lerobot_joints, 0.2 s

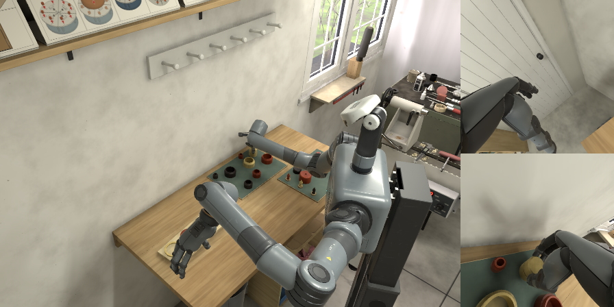R joints 11 32 15 76 -5 -78 62, 501 -641 935, -1 0 -100, 22 -98 0, 34, tips 16 21 123, 26 71 124, 6 71 124, -14 43 56. L joints 76 96 -59 113 -108 97 -92, 509 339 1230, 0 -1 -100, -56 -83 1, 96, tips 17 13 122, 29 -106 123, 6 -107 125, -18 -107 121. Torso joints 773. Camera 237 1043 2169, 18 -78 -60, -97 -24 2
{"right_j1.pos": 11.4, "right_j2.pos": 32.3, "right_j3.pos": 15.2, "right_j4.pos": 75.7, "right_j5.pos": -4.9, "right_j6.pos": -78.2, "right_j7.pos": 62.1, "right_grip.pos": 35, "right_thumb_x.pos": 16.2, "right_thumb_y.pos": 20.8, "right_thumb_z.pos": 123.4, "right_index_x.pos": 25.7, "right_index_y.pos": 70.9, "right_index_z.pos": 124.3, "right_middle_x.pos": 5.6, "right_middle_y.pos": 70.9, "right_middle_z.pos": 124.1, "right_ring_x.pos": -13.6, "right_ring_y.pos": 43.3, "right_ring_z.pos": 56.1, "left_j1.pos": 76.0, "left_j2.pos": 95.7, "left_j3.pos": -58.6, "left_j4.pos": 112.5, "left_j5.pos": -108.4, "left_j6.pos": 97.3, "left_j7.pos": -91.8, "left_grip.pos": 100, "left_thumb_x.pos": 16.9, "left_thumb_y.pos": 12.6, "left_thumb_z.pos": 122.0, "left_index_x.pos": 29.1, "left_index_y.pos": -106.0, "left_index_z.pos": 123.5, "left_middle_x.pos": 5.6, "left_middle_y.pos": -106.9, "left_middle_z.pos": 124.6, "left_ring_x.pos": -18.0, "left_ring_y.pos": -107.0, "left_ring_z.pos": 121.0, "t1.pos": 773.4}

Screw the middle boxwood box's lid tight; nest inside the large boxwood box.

{"right_j1.pos": 3.5, "right_j2.pos": 37.4, "right_j3.pos": 15.9, "right_j4.pos": 82.2, "right_j5.pos": 13.2, "right_j6.pos": -66.2, "right_j7.pos": 36.9, "right_grip.pos": 20, "right_thumb_x.pos": 21.3, "right_thumb_y.pos": 58.5, "right_thumb_z.pos": 109.6, "right_index_x.pos": 24.7, "right_index_y.pos": 52.0, "right_index_z.pos": 119.4, "right_middle_x.pos": 5.6, "right_middle_y.pos": 53.2, "right_middle_z.pos": 117.2, "right_ring_x.pos": -13.5, "right_ring_y.pos": 43.3, "right_ring_z.pos": 56.1, "left_j1.pos": 76.0, "left_j2.pos": 95.5, "left_j3.pos": -58.7, "left_j4.pos": 112.4, "left_j5.pos": -108.5, "left_j6.pos": 97.3, "left_j7.pos": -91.8, "left_grip.pos": 100, "left_thumb_x.pos": 16.8, "left_thumb_y.pos": 12.6, "left_thumb_z.pos": 122.0, "left_index_x.pos": 29.1, "left_index_y.pos": -106.0, "left_index_z.pos": 123.5, "left_middle_x.pos": 5.6, "left_middle_y.pos": -106.9, "left_middle_z.pos": 124.6, "left_ring_x.pos": -18.0, "left_ring_y.pos": -107.0, "left_ring_z.pos": 121.0, "t1.pos": 773.8}
